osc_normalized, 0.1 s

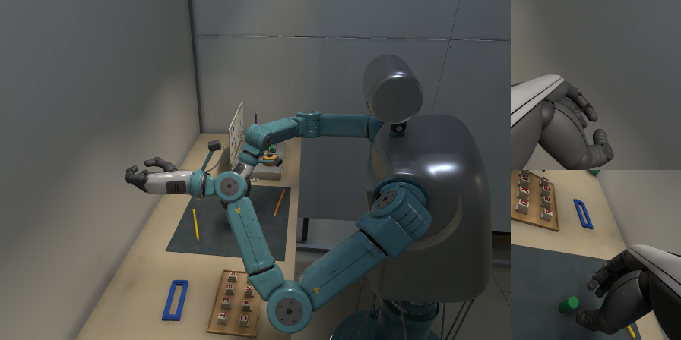R 560 42 92, -1 -1 -100, 52 85 -1, 31, tips 15 24 124, 21 70 126, 4 70 126. L 695 310 359, 90 -42 6, -43 -90 2, 7, tips 18 -31 106, 18 -63 108, 6 -44 74. Base. Camera 213 941 776, 27 -82 -50, -95 -30 -1

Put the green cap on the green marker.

[-0.007, 0.001, -0.004, 0.000, 0.000, 0.000, 0.34, 0.000, 0.000, 0.000, 0.000, 0.000, 0.000, 0.000, 0.000, 0.000, 0.000, 0.000, 0.000, 0.000, 0.000, 0.000, 0.85, 0.000, 0.000, 0.000, 0.000, 0.000, 0.000, 0.000, 0.000, 0.000, 0.000, 0.000, 0.000]
